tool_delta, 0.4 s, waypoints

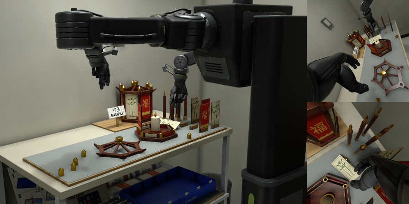R 90 377 1653, -40 75 -53, 38 66 64, 24, tips 13 21 105, 20 58 105, 5 58 106, -8 34 55, -18 33 50. L -182 223 1292, 0 100 0, -9 0 -100, 54, tips 12 -6 105, 20 -72 105, 5 -73 105, -8 -34 55, -18 -33 50. Base. Camera 507, 0 22 98, 100 0 0

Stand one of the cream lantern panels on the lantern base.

R504549513507511512501t500500500i500500500r500500501l500499500 L500500500500500500501t500501500i500500500m500499500r500500499l500500501 B500500500
